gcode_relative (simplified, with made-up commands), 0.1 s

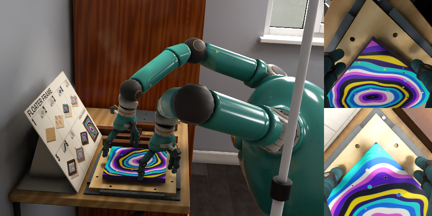R 567 81 60, 18 -13 -97, -52 -85 1, 113, tips 0 -65 145, 12 64 147, -12 65 146. L 401 196 57, 12 -6 -99, 66 75 3, 103, tips 0 61 145, 12 -59 146, -12 -59 147. Base. Camera 135 1343 736, 21 -91 -36, -97 -24 5

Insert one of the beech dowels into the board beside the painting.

T1 G91 G1 X0.0 Y0.0 Z10.1 A0.0 B0.0 C0.0 S112.4
T2 G91 G1 X0.0 Y-0.2 Z9.7 A0.0 B0.2 C-0.3 S103.3
